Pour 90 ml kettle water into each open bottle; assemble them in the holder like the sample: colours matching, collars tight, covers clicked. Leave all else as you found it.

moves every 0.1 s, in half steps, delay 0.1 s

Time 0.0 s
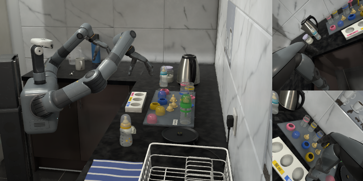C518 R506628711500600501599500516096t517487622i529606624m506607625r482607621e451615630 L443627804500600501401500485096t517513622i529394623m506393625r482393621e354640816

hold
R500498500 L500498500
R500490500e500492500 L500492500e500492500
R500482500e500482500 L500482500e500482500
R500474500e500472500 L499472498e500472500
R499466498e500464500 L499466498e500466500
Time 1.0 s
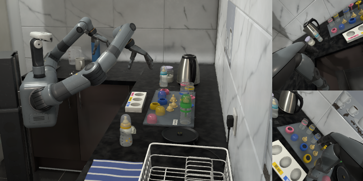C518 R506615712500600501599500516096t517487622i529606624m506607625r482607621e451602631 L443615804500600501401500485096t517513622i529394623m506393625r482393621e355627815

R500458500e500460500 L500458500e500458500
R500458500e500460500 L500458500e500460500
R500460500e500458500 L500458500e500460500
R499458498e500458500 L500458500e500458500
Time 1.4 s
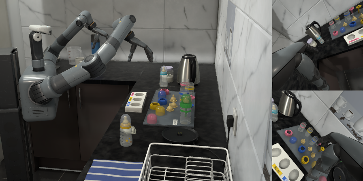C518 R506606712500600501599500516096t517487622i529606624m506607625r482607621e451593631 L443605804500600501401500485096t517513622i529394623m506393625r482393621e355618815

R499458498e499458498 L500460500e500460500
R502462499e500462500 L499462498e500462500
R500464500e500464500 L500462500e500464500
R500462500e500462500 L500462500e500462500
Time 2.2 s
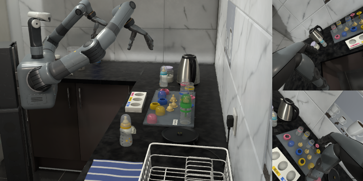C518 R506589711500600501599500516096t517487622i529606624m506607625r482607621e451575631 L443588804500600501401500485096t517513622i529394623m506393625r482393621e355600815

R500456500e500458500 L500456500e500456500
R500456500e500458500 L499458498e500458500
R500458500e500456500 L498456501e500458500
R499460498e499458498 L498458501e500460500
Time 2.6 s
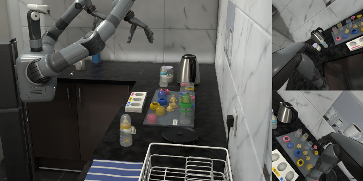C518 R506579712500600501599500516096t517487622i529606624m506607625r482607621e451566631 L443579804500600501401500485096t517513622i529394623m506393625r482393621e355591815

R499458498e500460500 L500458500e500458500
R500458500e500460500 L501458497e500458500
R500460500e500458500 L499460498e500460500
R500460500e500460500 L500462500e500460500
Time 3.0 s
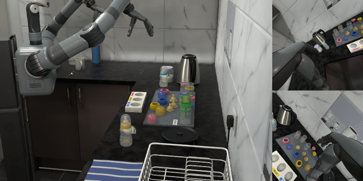C518 R506570711500600501599500516096t517487622i529606624m506607625r482607621e451557631 L443569804500600501401500485096t517513622i529394623m506393625r482393621e355582815

R500460500e500460500 L500460500e500460500
R500462500e502460499 L500460500e500460500
R500466500e502462496 L500466500e497464502
R499476498e502470496 L500476500e497472502
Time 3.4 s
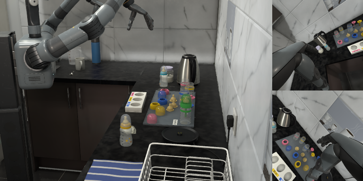C518 R506562711500600501599500516096t517487622i529606624m506607625r482607621e451548631 L443561804500600501401500485096t517513622i529394623m506393625r482393621e354574816

R500484500e501480497 L500484500e499484498
R500492500
hold
hold
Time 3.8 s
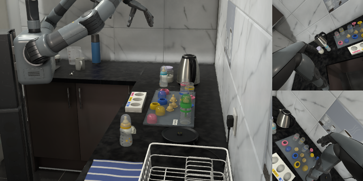C518 R506559711500600501599500516096t517487622i529606624m506607625r482607621e451546630 L443559804500600501401500485096t517513622i529394623m506393625r482393621e354572816

hold
hold
L499498498 B503500498
B515500490
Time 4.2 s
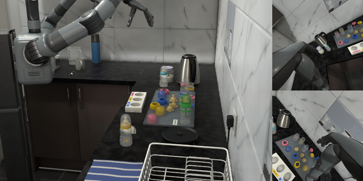C518 R506559711500600501599500516096t517487622i529606624m506607625r482607621e452546630 L443559804500600501401500485096t517513622i529394623m506393625r482393621e355572816

B530499479
R513506499 B543499468
L524506497 B548498466
R517508494 B546499469
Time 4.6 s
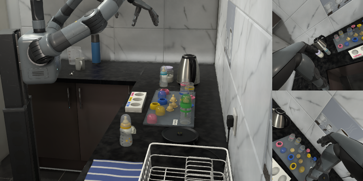C518 R519559704501600500600499509096t517487622i529606624m506607625r482607621e463546625 L463558800501600501400501492096t517513622i529394623m506393625r482393621e381572817

B535499476
B518500488
R473486505 L472492503
hold
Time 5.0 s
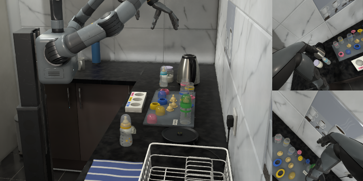C518 R538561694499600501600501503096t517487622i529606623m506607625r482607621e469545620 L488559793499600501400499498096t517513622i529394623m506393625r482393621e397572817

hold
hold
R517510497
hold
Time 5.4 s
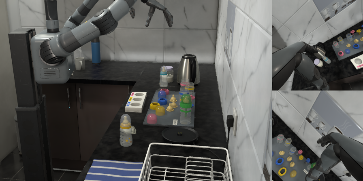C518 R530557695501600501600499503096t517487622i529606623m506607625r482607621e469546622 L480557795501600501400501498096t517513622i529394623m506393625r482393621e396572817

hold
hold
hold
R488494500 L488496500
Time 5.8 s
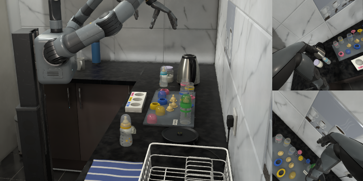C518 R534560695500600501600500503096t517487622i529606623m506607625r482607621e469546621 L484559794500600501400500498096t517513622i529394623m506393625r482393621e397571817

hold
R509508499502500503500
R502512503504498507500
R491512508507496508500
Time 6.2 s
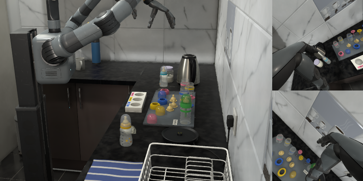C518 R534560695499600502600501503096t517487622i529606623m506607625r482607621e470547621 L484559794500600501400500498096t517513622i529394623m506393625r482393621e396572817

R482512509511496510500
R478514511513496513500
R479520512515494517500
R477524516518492522500
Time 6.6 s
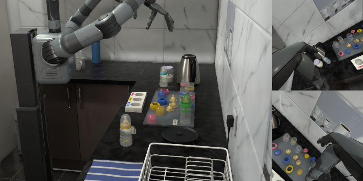C518 R529564698488599511599511508096t517487622i529606623m506607625r482607621e471550620 L483558794500600501400500498096t517513622i529394623m506393625r482393621e396572817

R474524518522492524500e506526487
R466520518525490527500e506528482
R463514516528490530500e507536481
R460508515531492532500e507538481
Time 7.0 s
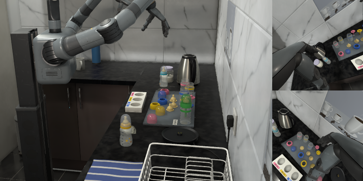C518 R523568702471592524595525517096t517487622i529606623m506607625r482607621e473557616 L483559794500600501400500498096t517513622i529394623m506393625r482393621e397572817

R457506514534492538500e505544478
R459498509537490538500e504548476
R458490504539490542500e502550476
R458480497541492545500e499552475
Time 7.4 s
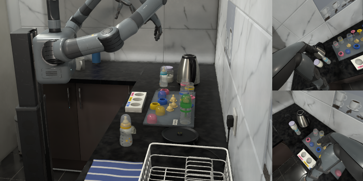C518 R512567706443568546582546534096t517487622i529606623m506607625r482607621e473566611 L483559794500600501400500498096t517513622i529394623m506393625r482393621e396572817

R461470489543494549500e498558473
R468460477546494549500e494558471
R474454464549494550500e489560467
R484448451551494553500e490564471
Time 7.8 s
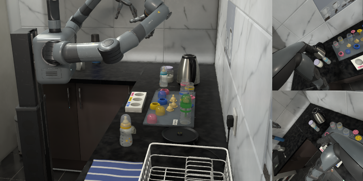C518 R504557702423525559561556555096t517487622i529606623m506607625r482607621e472579605 L483559794500600501400500498096t517513622i529394623m506393625r482393621e397572817

R496440435553494557500e482568471
R507442419554494558500e476568468
R518442403554496558500e470566466
R528446385557496559500e466566467
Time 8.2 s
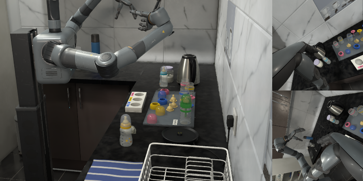C518 R504544688421475557539552576096t517487622i529606623m506607625r482607621e467593598 L483559794500600501400500498096t517513622i529394623m506393625r482393621e396572817

R538454365558494561500e458566465
R546466348561494562500e456564466
R555480331562494560500e450562467
R559498319562494560500e444560469
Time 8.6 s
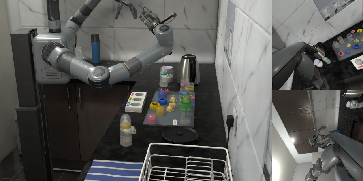C518 R514534656443424532519526595096t517487622i529606623m506607625r482607621e458606590 L483559794500600501400500498096t517513622i529394623m506393625r482393621e397572817

R559518308564494559500e439556469
R555540301565494557500e433552470
R548560298565496554500e429548471
R542578292567500553500e423542469
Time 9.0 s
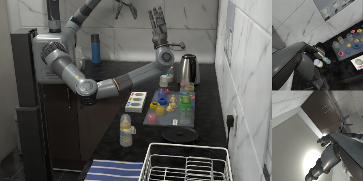C518 R527539613482402489512486598096t517487622i529606623m506607625r482607621e444617583 L483558794500600501400500498096t517513622i529394623m506393625r482393621e396572817

R532592294566504551500e421534470
R522600300563512551500e417524471
R512604315555520553500e414514470
R505602334547524558500e413502468
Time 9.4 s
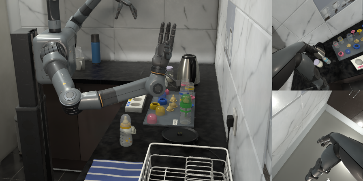C518 R534562562517421441535449578096t517487622i529606623m506607625r482607621e426622576 L483559794500600501400500498096t517513622i529394623m506393625r482393621e397572817

R501594362534524564500e413490468
R498590389523520568500e414478470
R497584422515508571500e420470471
R501584451518490569500e424464476
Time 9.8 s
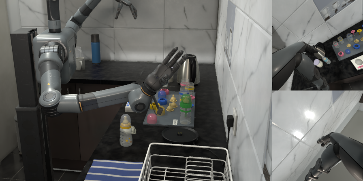C518 R535583536540448425568462563096t517487622i529606623m506607625r482607621e408617570 L483559794500600501400500498096t517513622i529394623m506393625r482393621e397572817

R499588471535470561500e435464481
R492596475561456550500e445466486
R483594473585454535500
R477580470596462524500
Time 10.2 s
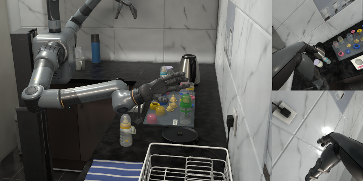C518 R533605530572499430563459566096t517487622i529606623m506607625r482607621e396612567 L483558794500600501400500498096t517513622i529394623m506393625r482393621e397572817

R472566473598472515500
R469550476594480509500
R469540479591484508500e487498501
R468532482587486506500
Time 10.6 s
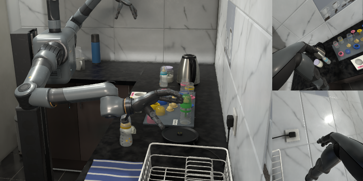C518 R527618526580546461559427534096t517487622i529606623m506607625r482607621e392610567 L483558794500600501400500498096t517513622i529394623m506393625r482393621e396572817

R465526484585490505500
R465520484582492504500
R463512485582492504500e488496500
R464508487578492502500e490506503
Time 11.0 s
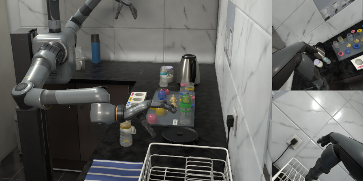C518 R520623524580560496560420494096t517487622i529606623m506607625r482607621e390609567 L483559794500600501400500498096t517513622i529394623m506393625r482393621e396572817

R462504488574494502500e490506503
R464498487569494502500
R465496488567494502500
R467494487564496501500
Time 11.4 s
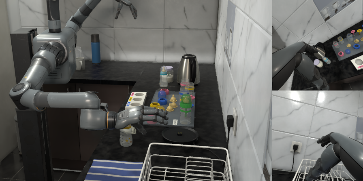C518 R512623523578554531562435456096t517487622i529606623m506607625r482607621e388610567 L483558794500600501400500498096t517513622i529394623m506393625r482393621e396572817

R467492487559496501500e492502502
R468490486556496499500
R469490488551496499500
R472490489548496502500
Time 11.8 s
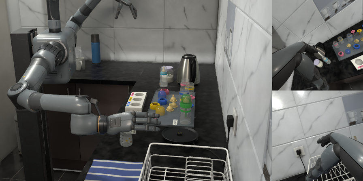C518 R505621521577535553564460434096t517487622i529606623m506607625r482607621e386610568 L483558794500600501400500498096t517513622i529394623m506393625r482393621e396572817

R474488488545496501500
R475490489539496500500e497506502
R478492490535496500500
R480492491531496500500
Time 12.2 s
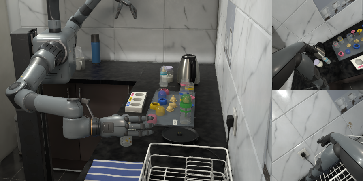C518 R499618519575516564566483427096t517487622i529606623m506607625r482607621e384610568 L483559794500600501400500498096t517513622i529394623m506393625r482393621e396572817

R483492491525496499500
R486494492521498499500
R488496496517498501500
R491496496512498500500
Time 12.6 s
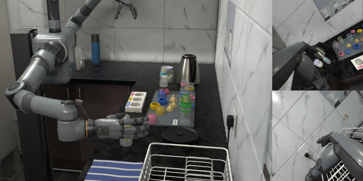C518 R496616517574504567567496426096t517487622i529606623m506607625r482607621e384609568 L483558794500600501400500498096t517513622i529394623m506393625r482393621e396572817

R493498497507498500500
R497498499504500500500
hold
R500500500
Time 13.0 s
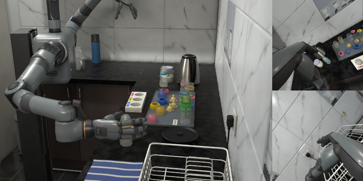C518 R494615517574500568568500426096t517487622i529606623m506607625r482607621e383609568 L483558794500600501400500498096t517513622i529394623m506393625r482393621e396572817

hold
hold
hold
Lr500505501
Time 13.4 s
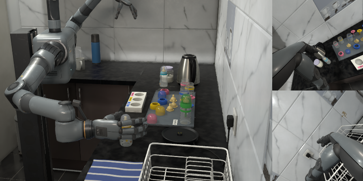C518 R494615517574500568568500426096t517487622i529606623m506607625r482607621e384609568 L483559794500600501400500498096t517513622i529394623m506393625r482393621e396572817

Lr502527499
Lr505559478
Lr504558453
Lr502533450
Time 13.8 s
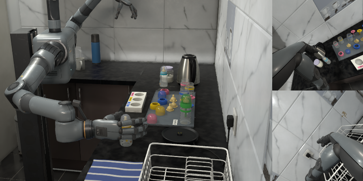C518 R494615517574500568568500426096t517487622i529606623m506607625r482607621e384609568 L483559794500600501400500498096t517513622i529394623m506393625r486442610e396572817

hold
Lr500500490
Lr500500497
hold
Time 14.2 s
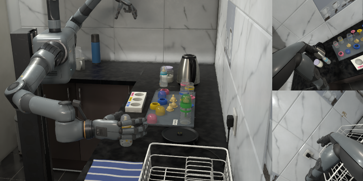C518 R494615517574500568568500426096t517487622i529606623m506607625r482607621e384609568 L483559794500600501400500498096t517513622i529394623m506393625r487460568e396572817

L503502505
L507506515495498499500
L514514527492494498500e502522503
L520522537488492496500e508532505
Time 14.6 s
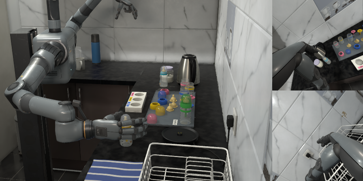C518 R494615517574500568568500426096t517487622i529606623m506607625r482607621e384609568 L485560797501600497400501496096t517513622i529394623m506393625r487460567e397574818

L528528546485492495500e510542505
L534540552484492496500e512548504
L544554553481492495500e521556504
L555566549481494495500e532564499
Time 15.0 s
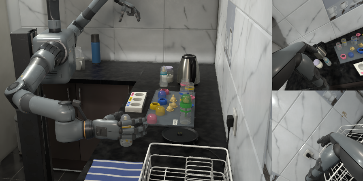C518 R494615517574500568568500426096t517487622i529606623m506607625r482607621e384609568 L491567806504599487401503490096t517513622i529394623m506393625r487460567e400584819

Re501504502 L566578540482494497500e538564498
L578592525480496498500e550566491
L589602504481500500500e558570484
L600608479485504502500e572566475
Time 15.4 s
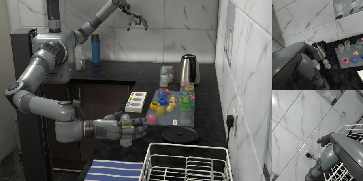C518 R494615517574500568568500426096t517487622i529606623m506607625r482607621e384610568 L506584813507596472401503487096t517513622i529394623m506393625r487460567e411598817

L608610454488508503500e578562467
L613608424492512502500e583554459
L613600397499516503500e588542452
L611592370504520502500e592532444
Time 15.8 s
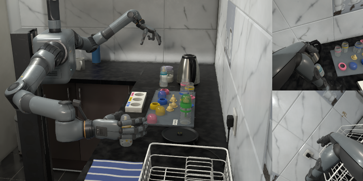C518 R495615517574500568568500426096t517487622i529606623m506607625r482607621e384610568 L529607801501593464400499494096t517513622i529394623m506393625r487460567e429608808

L602578352507524500500e591524438
L591564342513526499500e588514433
L578550339519526496500e580504431
L564536342519526493500e571496431
